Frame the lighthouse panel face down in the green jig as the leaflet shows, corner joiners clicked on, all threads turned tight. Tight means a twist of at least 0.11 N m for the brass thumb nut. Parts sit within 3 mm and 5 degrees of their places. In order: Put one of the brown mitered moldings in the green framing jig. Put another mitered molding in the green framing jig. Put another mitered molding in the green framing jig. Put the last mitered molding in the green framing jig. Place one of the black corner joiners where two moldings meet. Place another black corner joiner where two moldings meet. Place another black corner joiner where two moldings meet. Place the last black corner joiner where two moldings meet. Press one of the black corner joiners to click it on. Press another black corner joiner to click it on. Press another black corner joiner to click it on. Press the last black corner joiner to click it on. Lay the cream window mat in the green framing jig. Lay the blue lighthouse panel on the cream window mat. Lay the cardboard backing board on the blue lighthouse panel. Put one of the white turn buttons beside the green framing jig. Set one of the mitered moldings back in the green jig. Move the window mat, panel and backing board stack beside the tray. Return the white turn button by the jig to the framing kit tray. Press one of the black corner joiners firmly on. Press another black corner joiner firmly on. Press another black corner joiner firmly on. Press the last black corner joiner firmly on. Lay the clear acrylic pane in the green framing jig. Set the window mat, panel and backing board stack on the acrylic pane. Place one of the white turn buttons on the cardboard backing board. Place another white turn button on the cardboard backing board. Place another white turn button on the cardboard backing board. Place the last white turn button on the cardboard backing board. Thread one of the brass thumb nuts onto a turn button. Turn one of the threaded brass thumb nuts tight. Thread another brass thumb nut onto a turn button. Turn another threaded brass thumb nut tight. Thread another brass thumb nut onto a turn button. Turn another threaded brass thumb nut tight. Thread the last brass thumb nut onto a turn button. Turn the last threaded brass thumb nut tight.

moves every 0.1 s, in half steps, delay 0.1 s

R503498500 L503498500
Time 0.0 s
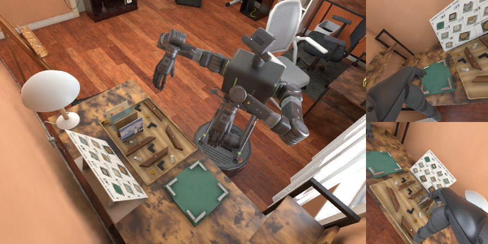C554 R493708460500600500450500413096t515488623i521606624m504606625r487607622l472604602e490706543 L554721391500600500550500586096t515512623i521394624m504394625r487393622l472396602e637697382

R504492501 L503492503
R505480504e500490500 L503480503e493502505
R505462504499500502500e500476500 L505462504499500502500e489498509
R505450504e501466496 L505448504e490490515
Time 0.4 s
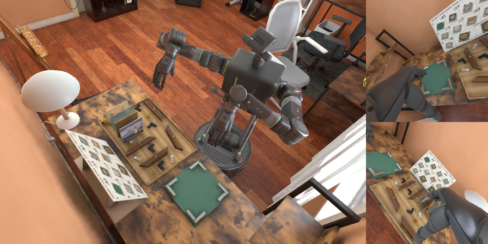C554 R493706460500600500450500414096t515488623i521606624m504606625r487607622l472604602e490705542 L554719391500600500550500586096t515512623i521394624m504394625r487393622l472396602e636697382

R505440504e499460492 L506442502e491478516
R504444501e499458492 L504444501e491472516
R503454500e501462496 L503456500e494474513
R501464498e503468500 L501466498e495478512
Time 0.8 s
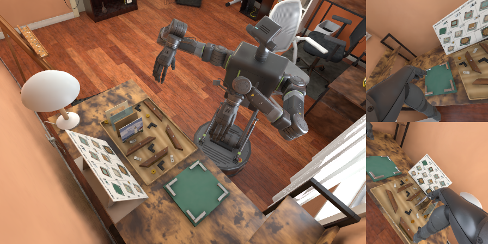C554 R494695461500600499450499413096t515488623i521606624m504606625r487607622l472604602e490697541 L555708391500600500550500586096t515512623i521394624m504394625r487393622l472396602e635693385

R501464498e502470501 L501466498e498476511
R503460500e502466501 L502462501e497474513
R504454501e503462500 L503454503e495470514
R503452500e503458500 L503452500e495470514
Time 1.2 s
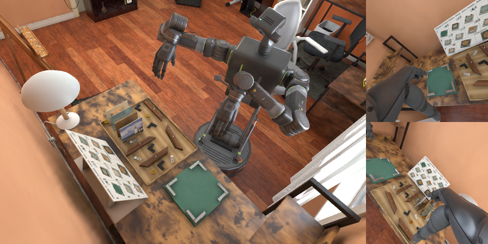C554 R494686461500600499450499413096t515488623i521606624m504606625r487607622l472604602e490688540 L554699391500600500550500586096t515512623i521394624m504394625r487393622l472396602e634686388

R503454500e503458500 L503454500e494470513
R501458498e501462498 L501460498e494474513
R501460498e501466498 L501462498e492478512
R503466497e501468498 L501466498e492484512
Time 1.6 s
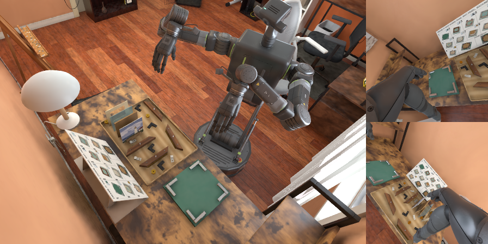C554 R493678460500600500450500413096t515488623i521606624m504606625r487607622l472604602e490680539 L554691391500600500550500586096t515512623i521394624m504394625r487393622l472396602e633681391

R503476500500500500500e502478501 L503478500e489498512
R503490500 Le491508508
L503500500
hold
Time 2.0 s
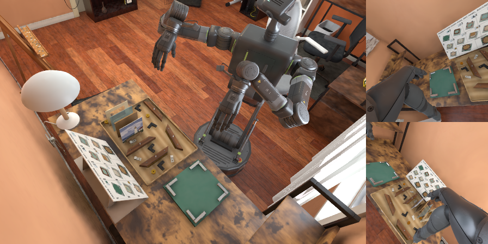C554 R493676460500600500450500413096t515488623i521606624m504606625r487607622l472604602e491678539 L554689391500600500550500586096t515512623i521394624m504394625r487393622l472396602e632682392

L503494500500500500500
hold
hold
L503492500
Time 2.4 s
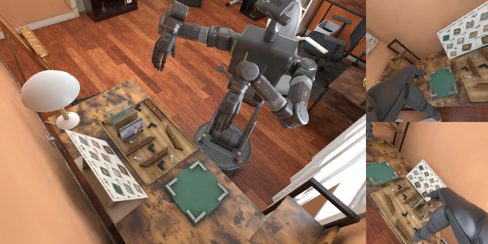C554 R493675460500600500450500413096t515488623i521606624m504606625r487607622l472604602e490678539 L554689391500600500550500587096t515512623i521394624m504394625r487393622l472396602e632681392

L499476492495500503500
L494450479489500506500e500460500
L491418465482502511500e510434498
L491388455477502514500e513414501
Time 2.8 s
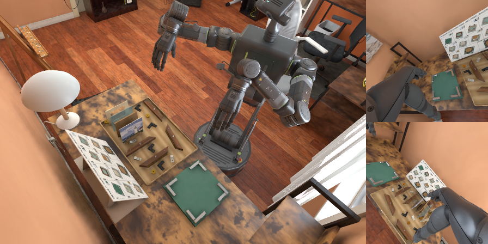C554 R493676460500600500450500413096t515488623i521606624m504606625r487607622l472604602e490678539 L552680386496600493550508586096t515512623i521394624m504394625r487393622l472396602e632674392

L495364451471502518500e519404506
L501342450466500521500e524394513
L511326454463500521500e531390519
L520324462463500521500e534396525
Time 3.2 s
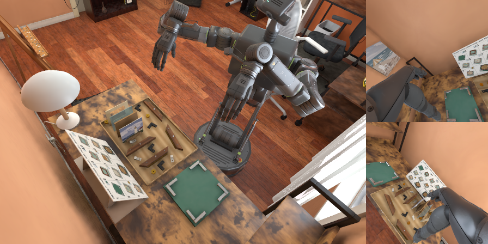C554 R493675460500600500450500413096t515488623i521606624m504606625r487607622l472604602e490678539 L551650376484595472549532581096t515512623i521394624m504394625r487393622l472396602e637654394

L528326471465500522500e534406527
L531346482470498519500e533422529
L530374489476498516500e527438526
L527408494482500511500e520456520
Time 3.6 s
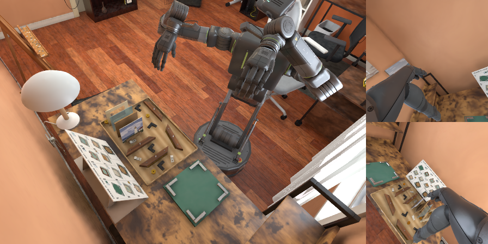C554 R493675460500600500450500413096t515488623i521606624m504606625r487607622l472604602e490678539 L556619370473584453543554573096t515512623i521394624m504394625r487393622l472396602e643637400

L517448499489500506500e512478511
L508480499e505492504
hold
hold
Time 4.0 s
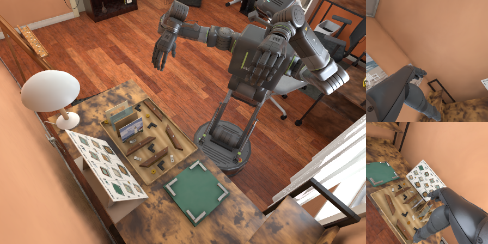C554 R493675460500600500450500413096t515488623i521606624m504606625r487607622l472604602e491678539 L557612370471581449541558570096t515512623i521394624m504394625r487393622l472396602e645634401

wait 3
L504498501
L507496501
hold
hold
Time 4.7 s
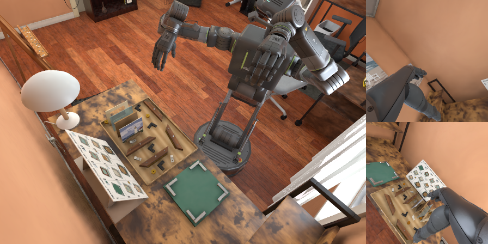C554 R493675460500600500450500413096t515488623i521606624m504606625r487607622l472604602e491678539 L558612370471581449541558570096t515512623i521394624m504394625r487393622l472396602e645634401

hold
B501501500
B508504498
B519509496
B531515494
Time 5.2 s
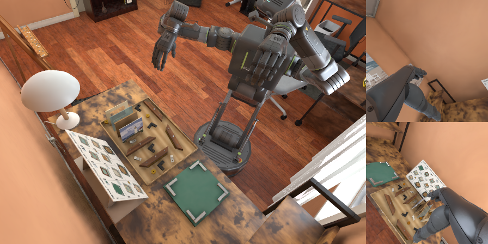C554 R493675460500600499450499414096t515488623i521606624m504606625r487607622l472604602e490678536 L557611370471581449541559570096t515512623i521394624m504394625r487393622l472396602e645634397

B541521493
B549525491
B554527490
B555528489
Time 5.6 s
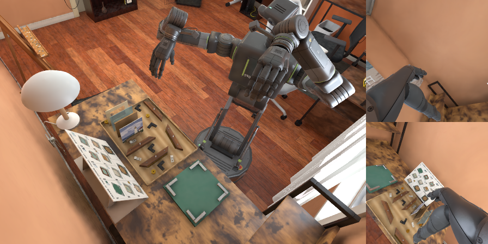C554 R491675443500600499448500415096t515488623i521606624m504606625r487607622l472604602e490678521 L554612352470581450543559569096t515512623i521394624m504394625r487393622l472396602e642635380

B556528489
B552526490
B547523491
B539519492
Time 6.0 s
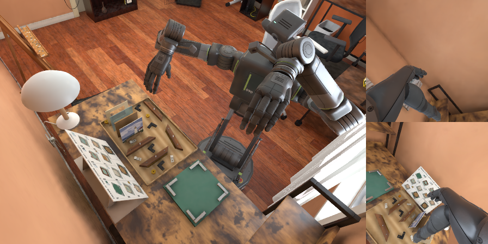C554 R487675418500600500445500417096t515488623i521606624m504606625r487607622l472604602e489678496 L546612324468581451545558568096t515512623i521394624m504394625r487393622l472396602e635634348

B529514494
L505494512499500502500 B518509497
hold
hold
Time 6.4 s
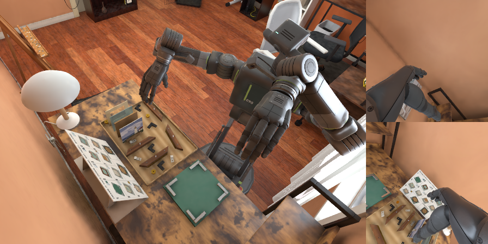C554 R485675407500600500444500417096t515488623i521606624m504606625r487607622l472604602e488677488 L543612313467581452546558567096t515512623i521394624m504394625r487393622l472396602e633634338

hold
hold
L501504487
hold
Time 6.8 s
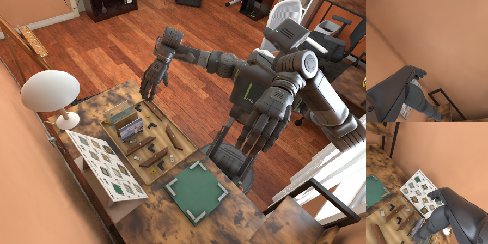C554 R485675410500600499444499417096t515488623i521606624m504606625r487607622l472604602e488678488 L543611316467581451546559566096t515512623i521394624m504394625r487393622l472396602e633634339

hold
hold
hold
hold
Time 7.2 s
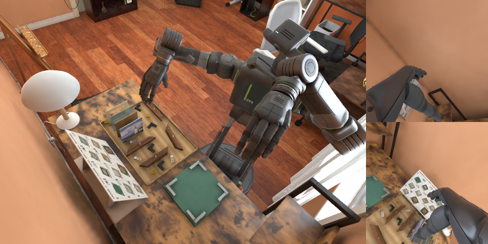C554 R485675408500600500444500417096t515488623i521606624m504606625r487607622l472604602e488678488 L543612314467581452546559567096t515512623i521394624m504394625r487393622l472396602e633634338

hold
hold
R503498497498502499500
R501496496494504498500
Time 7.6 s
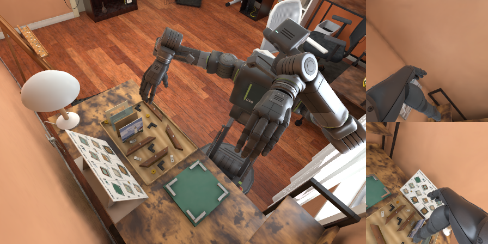C554 R485675409500600500444500417096t515488623i521606624m504606625r487607622l472604602e488678488 L543612314467581451546559567096t515512623i521394624m504394625r487393622l472396602e633634338

R498496493490510496500
R495494490487514494500
R493492486481518491500
R492490482476522487500e504512511
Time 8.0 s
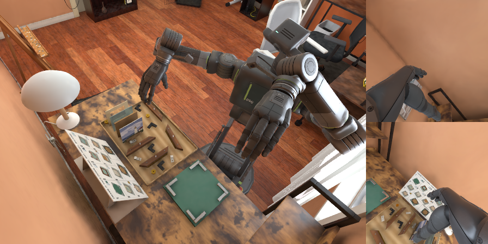C554 R485675407503600494439497421096t515488623i521606624m504606625r487607622l472604602e489678489 L543612314467581451546559567096t515512623i521394624m504394625r487393622l472396602e633634338

R489488480471526485500
R486484477468530482500
R483478477463532481500
R480474477457534479500e510512522
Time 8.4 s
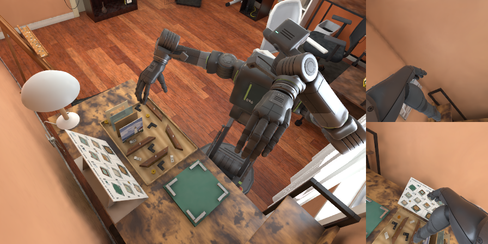C554 R482673402510596474425490434096t515488623i521606624m504606625r487607622l472604602e489680491 L543612314467581452546559567096t515512623i521394624m504394625r487393622l472396602e633634338

R477470477454536476500
R474464478451536474500
R475456480447536472500
R475450483444534470500e515498529
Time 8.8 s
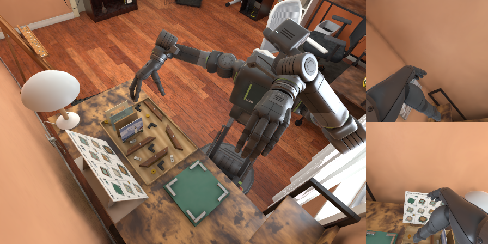C554 R476666396515578439409487461096t515488623i521606624m504606625r487607622l472604602e492681497 L543612314467581451546559567096t515512623i521394624m504394625r487393622l472396602e633634338

R476444487441530470500e516500530
R479440490440526469500e516496530
R482436493438522467500e518490531
R488430495437518466500e515484529
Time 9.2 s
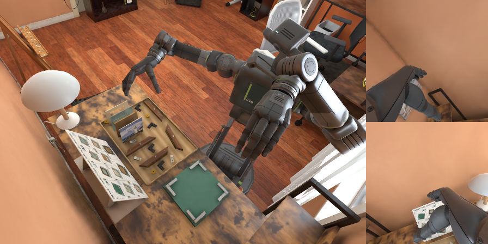C554 R471654392513544411401497484096t515488623i521606624m504606625r487607622l472604602e494680503 L543612314467581451546559567096t515512623i521394624m504394625r487393622l472396602e633634338

R495428496437510466500
R501430498440504466500
R505436497442498466500e514474523
R508446494448494465500e506486511
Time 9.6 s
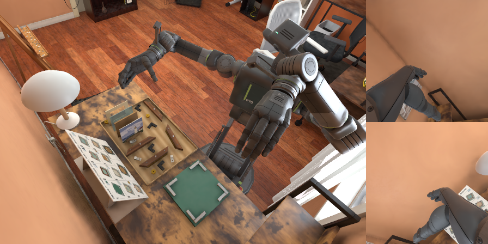C554 R470638391512500401402515488096t515488623i521606624m504606625r487607622l472604602e497677507 L543612314467581451546559567096t515512623i521394624m504394625r487393622l472396602e633634338

R508460488455488466500e515458519 Le500500500
R509476481464484468500e515448516
R515482471467478468500e515432510
R528488458471470467500e508436499
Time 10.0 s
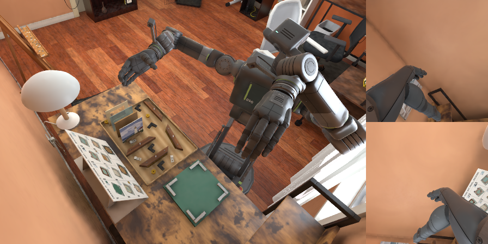C554 R470631390516471406408530476096t515488623i521606624m504606625r487607622l472604602e499669510 L543612314467581451546559567096t515512623i521394624m504394625r487393622l472396602e633634338

R534502455479468469500e502450489
R534512458485468471500e499462483
R537520455492468472500e497462479
R539528455498468472500e495464475
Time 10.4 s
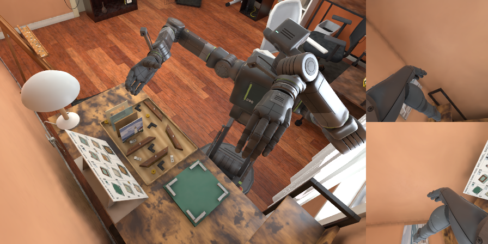C554 R477630382527453416424543451096t515488623i521606624m504606625r487607622l472604602e499660507 L543612314467581451546559567096t515512623i521394624m504394625r487393622l472396602e633634338

R539534455502468473500
R538540456505470476500
R537544458508472478500e492474469
R539544462510474479500e491480468
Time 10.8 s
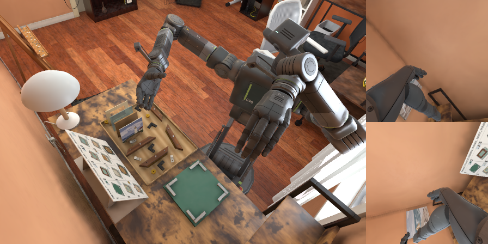C554 R484637374535449422442554439096t515488623i521606624m504606625r487607622l472604602e498656502 L543612314467581451546559567096t515512623i521394624m504394625r487393622l472396602e633634338

R537544466511474481500e492480469
R535540472511476481500e492484472
R532538475510480482500
R530532478510482485500
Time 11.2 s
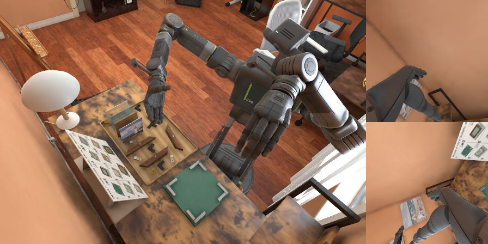C554 R491647367542448425465567434096t515488623i521606624m504606625r487607622l472604602e496652495 L543612314467581451546559567096t515512623i521394624m504394625r487393622l472396602e633634338

R526530483508486488500e494492479
R522522487508488491500e495498485
R518516492505492494500e495504490
R512508495504494495500
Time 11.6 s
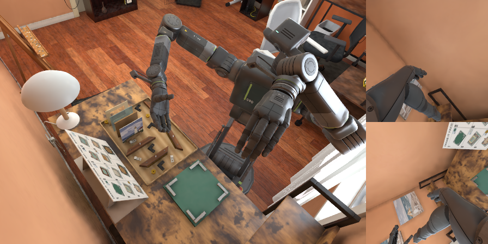C554 R496653364545449426477573436096t515488623i521606624m504606625r487607622l472604602e495651491 L543612314467581451546559567096t515512623i521394624m504394625r487393622l472396602e633634338

hold
hold
hold
hold
hold
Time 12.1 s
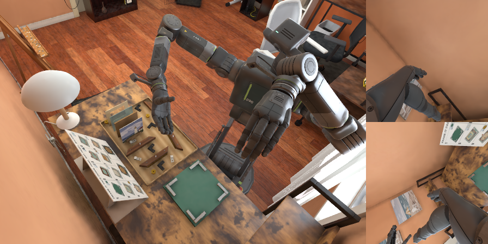C554 R497653363545449427479574436096t515488623i521606624m504606625r487607622l472604602e495651491 L543612314467581451546559567096t515512623i521394624m504394625r487393622l472396602e633634338

R504496501
R507496501
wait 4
R502496501
R502494501500500497500
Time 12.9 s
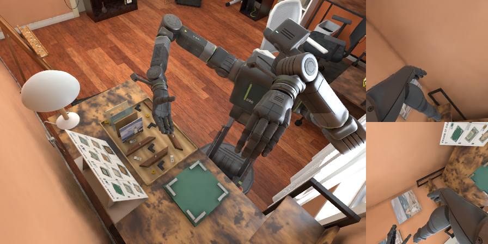C554 R497653363545449427479574436096t515488623i521606624m504606625r487607622l472604602e495651491 L543612314467581451546559567096t515512623i521394624m504394625r487393622l472396602e633634338

R500492503498502493500
R496490505498502487500
R492488506499502483500
R491484508499502480500e505496507
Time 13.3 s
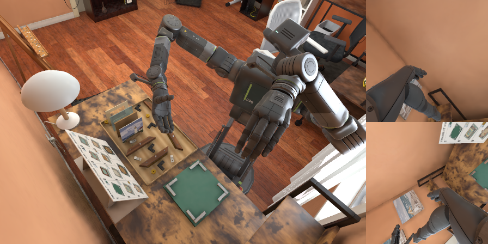C554 R495652364540445427485575435096t515488623i521606624m504606625r487607622l472604602e495651492 L543612314467581452546559567096t515512623i521394624m504394625r487393622l472396602e633634338

R491482508497504476500e503498508
R488478511495504472500e504502511
R484476512494504468500e504502511
R480478514495504464500
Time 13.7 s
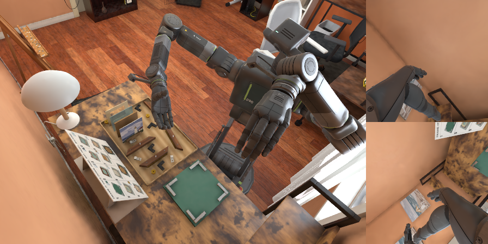C554 R492648366527436428497575433096t515488623i521606624m504606625r487607622l472604602e496651494 L543612314467581452546559567096t515512623i521394624m504394625r487393622l472396602e633634338

R477476514494504461500
R473474516493506457500e502508515
R469474518491506452500e504506514
R466474521489504448500e505504515
